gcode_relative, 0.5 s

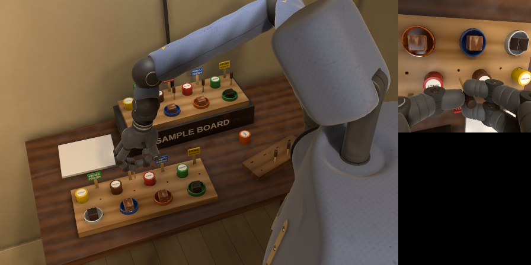R 662 -479 141, 24 5 -97, 83 51 23, 0, tips 0 -11 158, 15 7 160, -15 7 160. Base. Camera 110 559 1298, 23 -71 -66, -96 -27 -4

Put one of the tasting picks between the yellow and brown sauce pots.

G91 G1 X90.9 Y46.9 Z-28.8 A-0.2 B0.9 C-16.2 S0.6
